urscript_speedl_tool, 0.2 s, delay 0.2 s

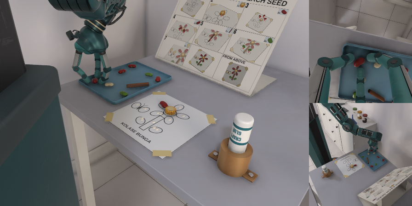R -179 347 719, 0 100 0, 88 0 47, 33, tips 0 -25 152, 22 13 152, -21 12 152. Base. Camera 366, 2 52 85, 100 -3 0

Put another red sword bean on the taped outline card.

speedl(in_tool([0.000, 0.000, 0.000, 0.00, 0.00, 0.00]), a=5)
rq_move(213)
set_thumb([0.000, 0.016, -0.003])
set_index([-0.015, -0.005, -0.004])
set_middle([0.015, -0.005, -0.003])
set_base([0.000, 0.000, 0.00])
